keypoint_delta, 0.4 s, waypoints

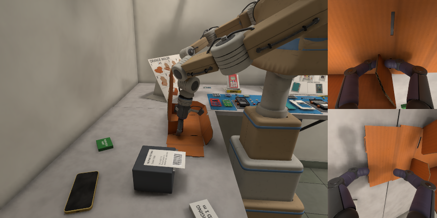R 111 390 1034, -9 92 -39, -10 -40 -91, 48, tips 0 -35 132, 0 30 131. L 58 412 718, -16 99 4, -11 2 -99, 1, tips 0 12 128, 0 -5 129. Base. Camera 412, 0 38 93, 100 1 0

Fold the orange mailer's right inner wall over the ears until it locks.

R498488492497493480501505512t500518494i500500500 L501507502501500507500500498t500490496i500513493 B500500500
